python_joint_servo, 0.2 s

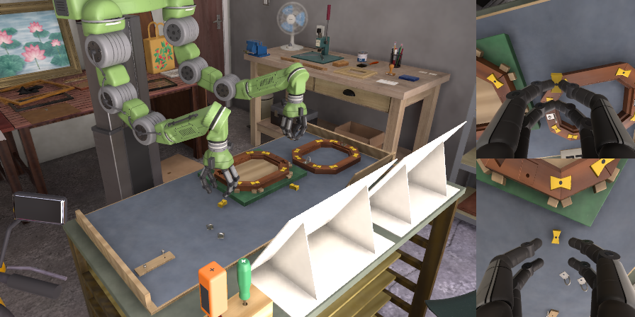R joints 3 3 44 69 113 156 106, 530 -223 959, 0 0 -100, 100 8 0, 41, tips 19 -28 147, 18 28 147, -18 29 146, -18 -29 146. L joints 5 16 43 53 121 147 -6, 588 239 980, 0 0 -100, 53 85 0, 4, tips 19 11 146, 18 -9 146, -18 -5 144, -18 5 144. Torso joints 781. Base. Camera 1144 -1113 1633, -46 76 -46, 86 51 -2
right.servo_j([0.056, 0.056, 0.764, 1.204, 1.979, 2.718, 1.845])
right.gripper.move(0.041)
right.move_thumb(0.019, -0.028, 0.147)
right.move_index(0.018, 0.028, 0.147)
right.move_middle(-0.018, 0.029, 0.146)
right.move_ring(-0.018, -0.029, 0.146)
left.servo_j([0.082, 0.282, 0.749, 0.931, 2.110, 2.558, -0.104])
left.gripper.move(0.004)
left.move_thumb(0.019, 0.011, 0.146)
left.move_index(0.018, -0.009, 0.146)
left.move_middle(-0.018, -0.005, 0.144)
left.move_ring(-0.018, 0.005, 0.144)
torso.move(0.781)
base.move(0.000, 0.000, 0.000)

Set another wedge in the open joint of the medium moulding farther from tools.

right.servo_j([0.074, 0.093, 0.633, 1.270, 2.040, 2.646, 2.003])
right.move_index(0.018, 0.029, 0.147)
right.move_middle(-0.018, 0.028, 0.147)
right.move_ring(-0.018, -0.028, 0.147)
left.servo_j([-0.041, 0.340, 0.718, 0.879, 2.162, 2.502, -0.004])
left.gripper.move(0.000)
left.move_thumb(0.019, -0.008, 0.135)
left.move_index(0.018, 0.020, 0.129)
left.move_middle(-0.018, 0.019, 0.130)
left.move_ring(-0.018, -0.019, 0.130)
